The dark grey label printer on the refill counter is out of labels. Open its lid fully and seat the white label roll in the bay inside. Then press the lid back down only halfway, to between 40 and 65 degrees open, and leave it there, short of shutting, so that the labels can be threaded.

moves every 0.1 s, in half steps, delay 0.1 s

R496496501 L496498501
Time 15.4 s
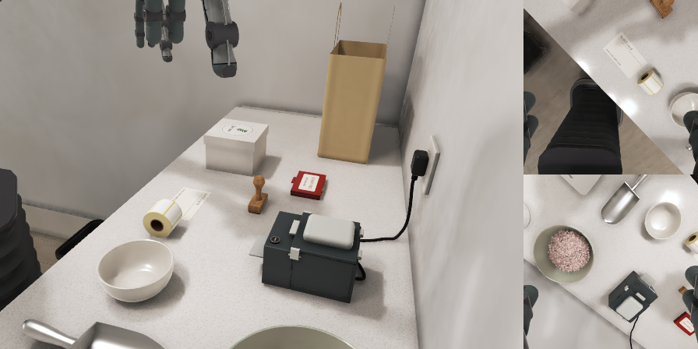C528 R483518336500600500451500587126t500425646i512574647m488574647e401482296 L448538440500600500549500413126t500575645i512426647m488426647e373495496

R500504506499492498500 L503502497500502496500
R505516517498476494500 L512510491502506488500
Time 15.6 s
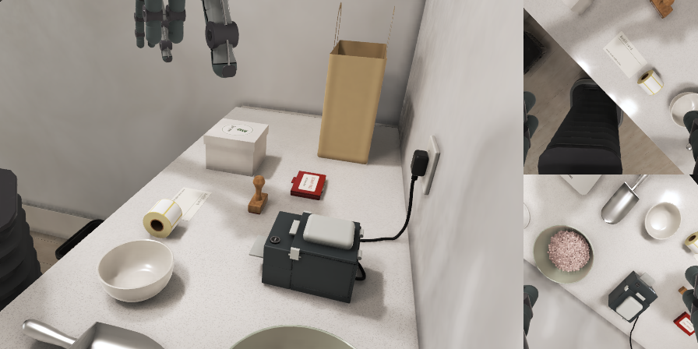C528 R484518336500600500450500587126t500425646i512574647m488574647e401482296 L448538440500600500549500413126t500575645i512426647m488426647e373495496

R512532530496458489500 L523518482503510480500
R518544540497442486500 L535526475502514471500
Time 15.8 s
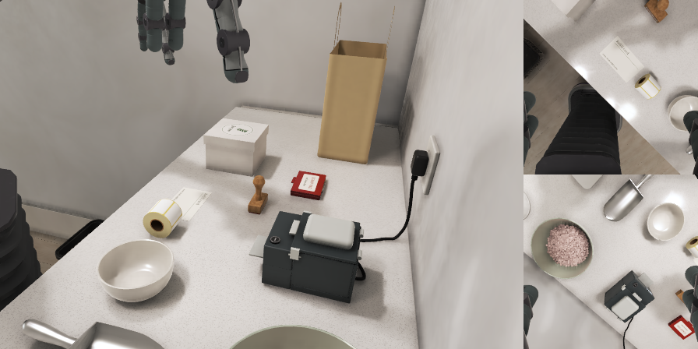C528 R485520338502600499441502581126t500425646i512574647m488574647e401483296 L450540439505600501547499412126t500575645i512426647m488426647e373495496

R522552545496432484500 L544536470503518464500
R524558549493426483500 L552542464505522459500
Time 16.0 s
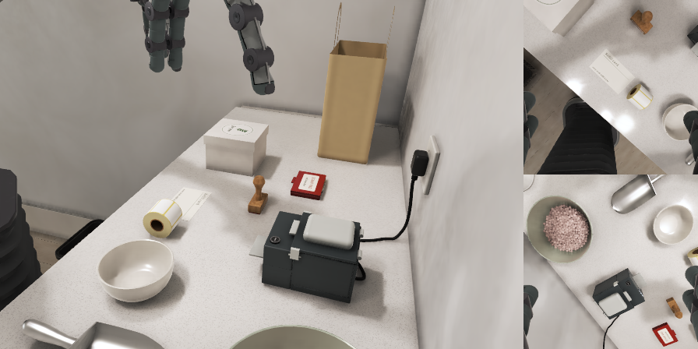C528 R487526342507600499425506566126t500425646i512574647m488574647e403485295 L455543436515599501542495409126t500575645i512426647m488426647e374496496

R525562552488424481500 L557546460506524455500
R525560552484426483500 L559548459505524453500
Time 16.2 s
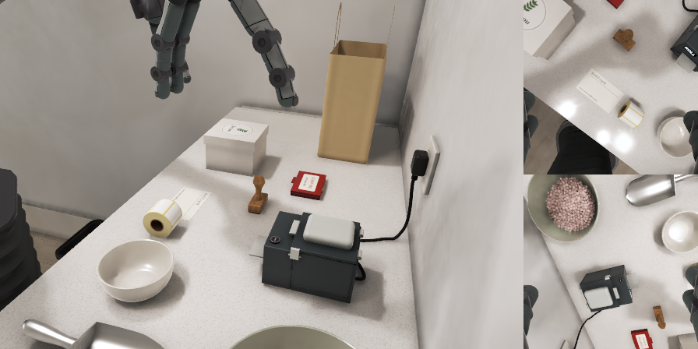C528 R490532348514599499411513543126t500425646i512574647m488574647e406488294 L461548432530595502533491406126t500575645i512426647m488426647e374497496

R523558553483426483500 L558550462505524453500
R523558553480426482500 L558548462503524454500
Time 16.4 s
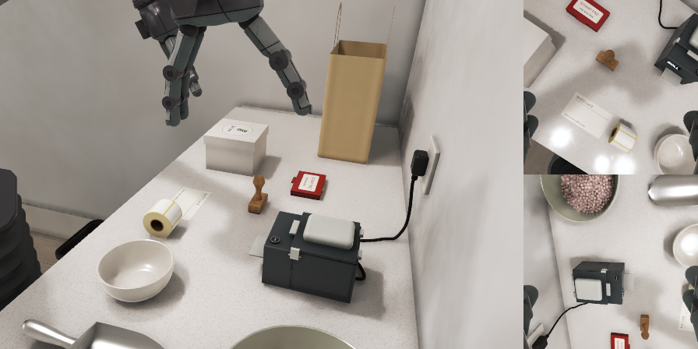C528 R494539353520598497404520517126t500425646i512574647m488574647e409490294 L468553428546589500523489403126t500575645i512426647m488426647e375498496

R524558551478428483500 L558548462504524455500
R525560552473428485500 L560550461505524453500
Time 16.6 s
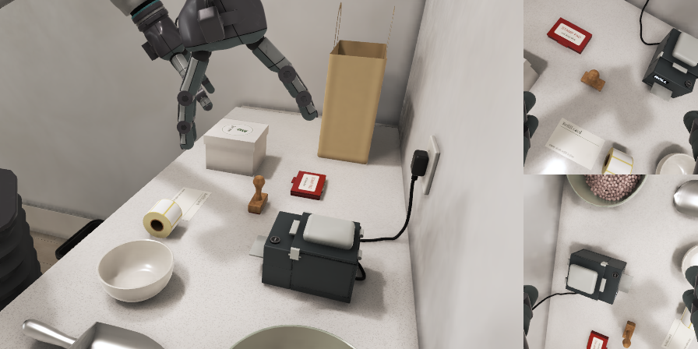C528 R496545358527596496404527490126t500425646i512574647m488574647e412491295 L475558424559581497513487402126t500575645i512426647m488426647e376499495

R525560552469430487500 L562552462505524453500e523514465
R525560552467430487500 L562552462505524453500e524516458
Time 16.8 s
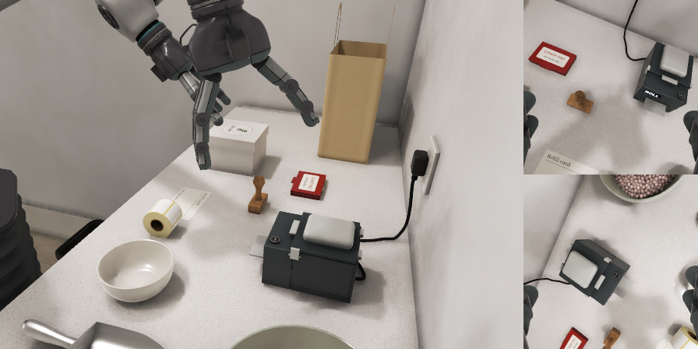C528 R500552364533594494411529464126t500425646i512574647m488574647e415491297 L482563420571570493502488401126t500575645i512426647m488426647e378501493

R525560552465430488500 L562550462505524453500e529526454
R524558551464432491500 L561550463505524453500e537546457
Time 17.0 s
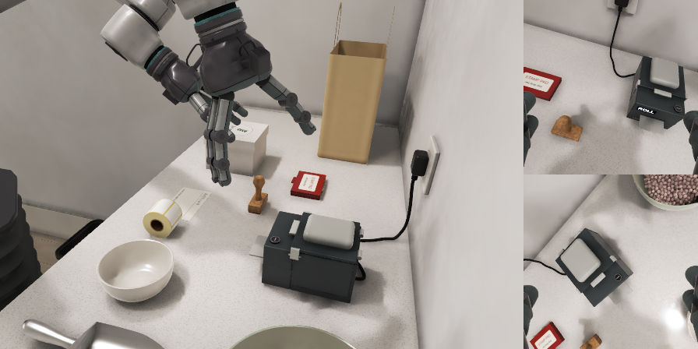C528 R503558369539592492425526439126t500425646i512574647m488574647e419490301 L489568416580558488492491401126t500575645i512426647m488426647e380502489

R523558553460434492500 L559550464505522457500
R523560553458436491500e551502564 L558548468504518462500
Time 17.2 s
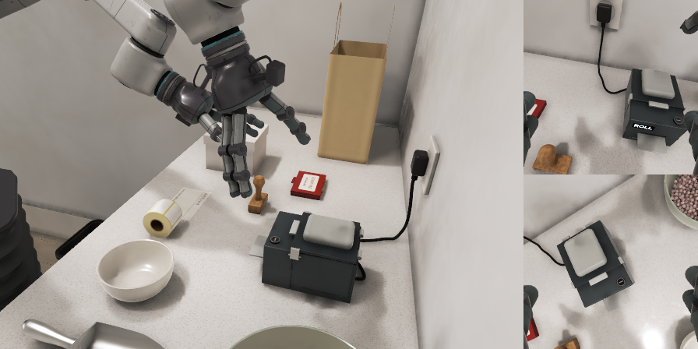C528 R506565374544589489443519420126t500425646i512574647m488574647e423489307 L496574412587545481482495402126t500575645i512426647m488426647e384506485

R526568548458442493500e555520558 L552544475502512471500
R527574536465452494500e556538542 L547538483500506485500
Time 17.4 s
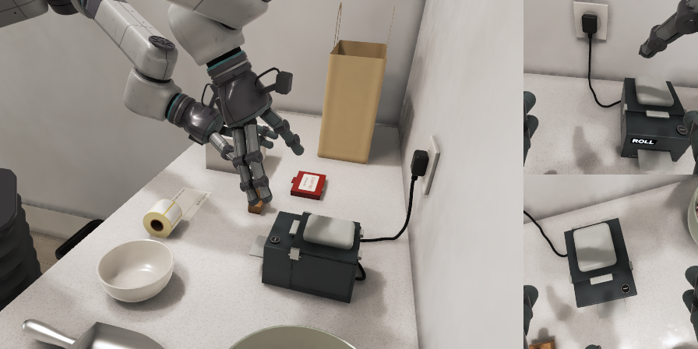C528 R509571380549586486463506407126t500425646i512574647m488574647e428488314 L502579408591535476475499403126t500575645i512426647m488426647e387514483

R522570522479468496500e548540528 L536526488500502494500
R513560506 L525520492
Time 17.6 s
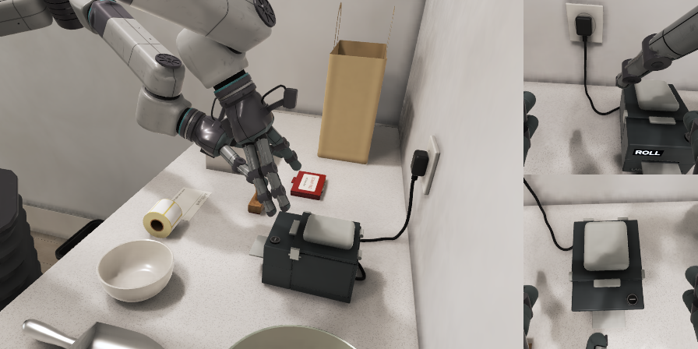C528 R512580383553584484478495403126t500425646i512574647m488574647e433491318 L507582407591532475473500404126t500575645i512426647m488426647e390521480

R506534500 L511508496e506526489
R499512498500500500500 L500502500e505520496
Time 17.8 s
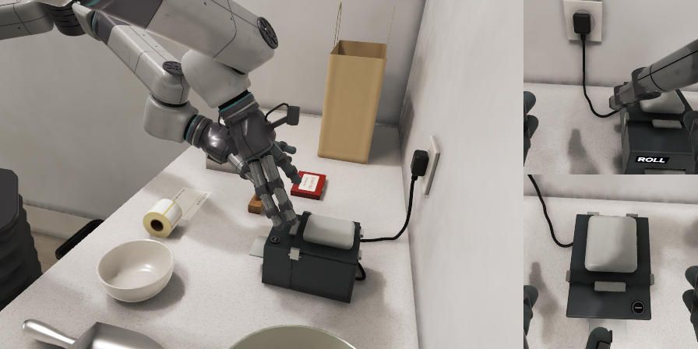C528 R514586383554583485481494402126t500425646i512574647m488574647e437495320 L510584406592531475473500404126t500575645i512426647m488426647e391524478

hold
hold
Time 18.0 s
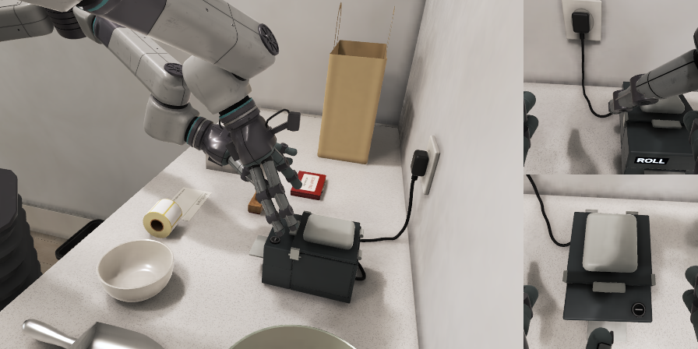C528 R514586383553583485481494402126t500425646i512574647m488574647e438495320 L510585405592531475473500404126t500575645i512426647m488426647e392526478

hold
hold
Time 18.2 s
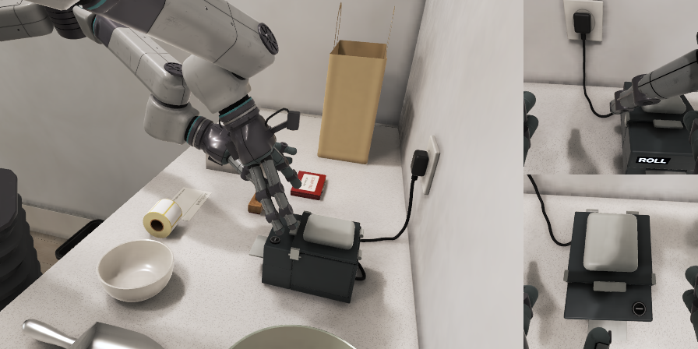C528 R514586383553583484481494402126t500425646i512574647m488574647e438495321 L510585406592531475474500404126t500575645i512426647m488426647e392526478

hold
R496494500
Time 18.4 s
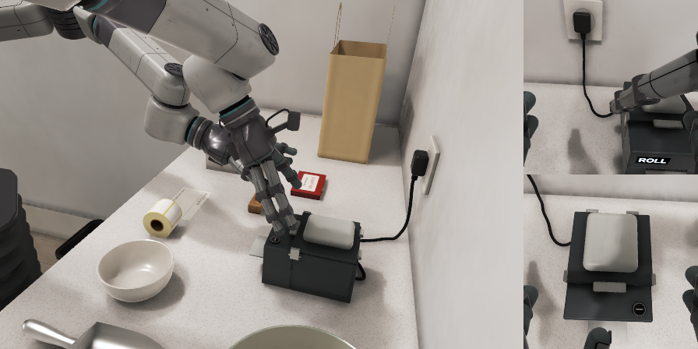C528 R514587383553583485481494402126t500425646i512574647m488574647e438495321 L510585406592531475474500404126t500575645i512426647m488426647e392526478

R494492502 L494494502
hold
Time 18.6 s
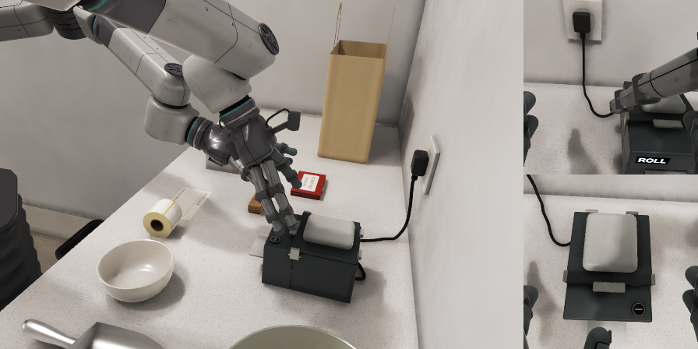C528 R514586383553583485481494402126t500425646i512574647m488574647e438495320 L510585406592531475474500404126t500575645i512426647m488426647e392526478

hold
hold
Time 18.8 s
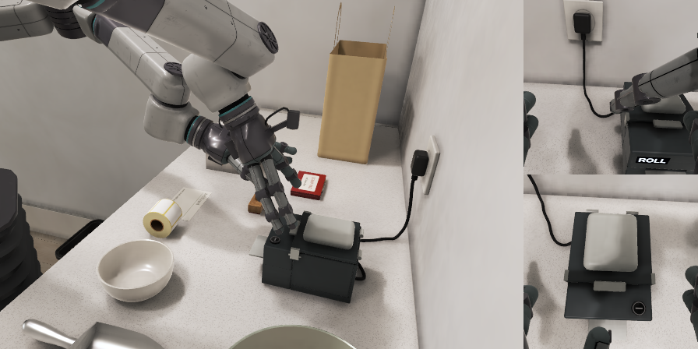C528 R513586383553583485481494402126t500425646i512574647m488574647e438495320 L509584406592531475474500404126t500575645i512426647m488426647e392526478

R507514497 L507514497
R515530494 L515528494e510542481
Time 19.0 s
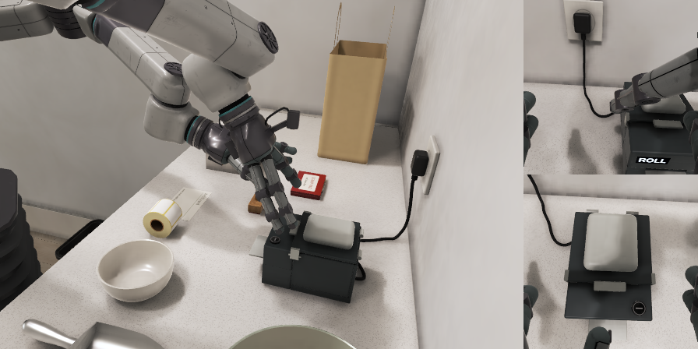C528 R514586383553583485481494402126t500425646i512574647m488574647e438495321 L510584406592531475474500404126t500575645i512426647m488426647e392526478

R521540494 L521540494e512560480
R519538494 L521538498e508556482
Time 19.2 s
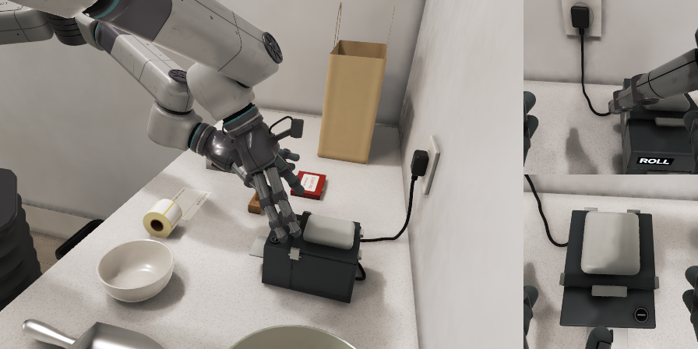C528 R516590382553583484481494402126t500425646i512574647m488574647e439496321 L512589405592531475474500404126t500575645i512426647m488426647e392529477

R512532497 L514534497e505546481
R507526497 L506526498e503540486
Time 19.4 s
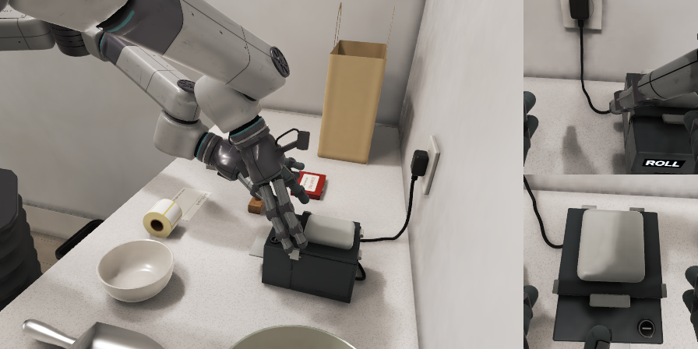C528 R518595382553583484481494402126t500425646i512574647m488574647e441498323 L515593404592531475473499404126t500575645i512426647m488426647e393535475

R504524499 L502524499e501538491
R504522499 L502520499e499532492
